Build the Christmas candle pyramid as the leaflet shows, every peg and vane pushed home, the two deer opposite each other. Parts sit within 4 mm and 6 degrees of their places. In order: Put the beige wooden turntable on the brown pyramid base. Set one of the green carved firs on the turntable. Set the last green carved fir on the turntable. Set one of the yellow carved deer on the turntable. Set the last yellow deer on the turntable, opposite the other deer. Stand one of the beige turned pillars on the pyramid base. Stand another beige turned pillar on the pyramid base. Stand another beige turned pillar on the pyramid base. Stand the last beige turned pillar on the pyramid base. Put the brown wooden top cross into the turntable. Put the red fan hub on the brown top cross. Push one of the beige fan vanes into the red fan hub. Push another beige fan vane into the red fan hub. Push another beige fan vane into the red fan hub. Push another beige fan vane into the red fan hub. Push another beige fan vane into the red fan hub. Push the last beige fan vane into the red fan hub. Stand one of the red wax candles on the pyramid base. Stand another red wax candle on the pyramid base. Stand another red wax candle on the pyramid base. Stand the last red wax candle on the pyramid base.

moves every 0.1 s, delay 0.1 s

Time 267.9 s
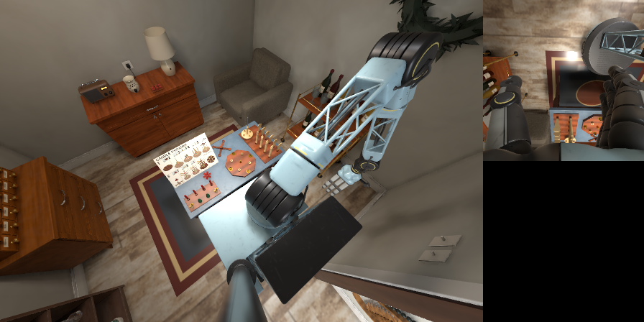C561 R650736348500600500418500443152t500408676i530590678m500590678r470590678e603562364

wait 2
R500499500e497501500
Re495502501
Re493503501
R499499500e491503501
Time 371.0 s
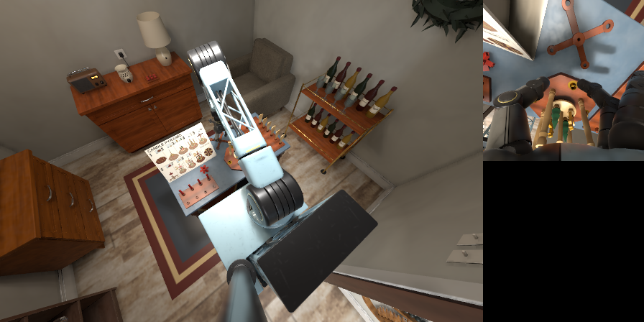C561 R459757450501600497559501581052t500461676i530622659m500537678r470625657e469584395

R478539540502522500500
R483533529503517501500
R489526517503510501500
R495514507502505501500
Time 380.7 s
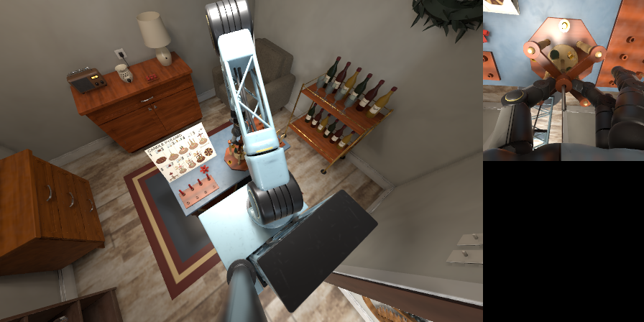C561 R496733424502600500579498561027t500474675i530595676m500524678r470595676e490554388

Rt500500499
Rt500500499m500500499
Rt500498500m500502500
Rt500496500m500503500
Rt500496500m500503500
Rt500497500i500504498r500504498
Ri500515492r500515492
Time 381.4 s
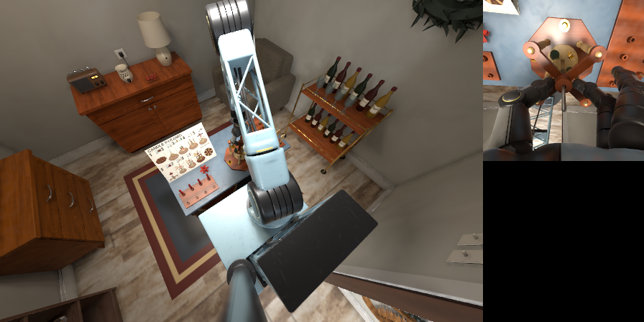C561 R496734424502600500579498561035t500470675i530595676m500528678r470595676e490555388

Rt500499501i500517491r500520488
Ri500520487r500519488
Rt500499501i500516488r500516489
Ri500512491m500501500
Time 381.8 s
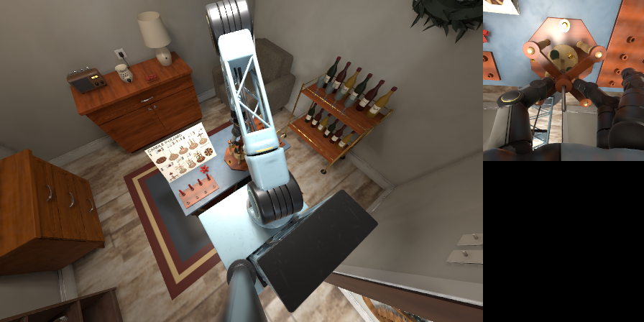C561 R496734424502600500579498561037t500469676i530611667m500529678r470613666e490555388

R500499500t500499500r500506495
R500490500i500504497r500502498
R497481501500499499500r500502498
R483481505501496497500r500504496e478488483
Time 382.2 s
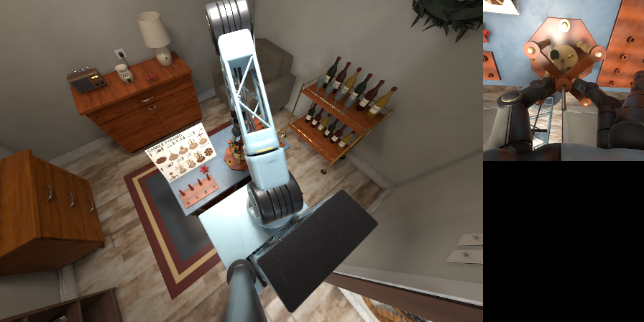C561 R496733424502600500579498561039t500468676i530623658m500530678r470622660e490554387

R466488507502493495500e462496481
R450496499503493493500e450501478
R443501486503494493500r500504496e444504473
R441506474503495494500e446506472
